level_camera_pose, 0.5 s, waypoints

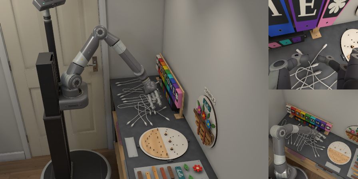R 187 1197 1869, 56 79 -25, -22 -15 -96, 22, tips 0 -24 158, 30 123 159, 0 21 160, -30 124 157. Base. Camera 2144, 0 50 86, 100 1 0
R547799717556579475478485404022t500500500i500500500m500500500r500500500 B500500500

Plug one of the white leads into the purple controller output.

R543804729561579499513489401022i500502498
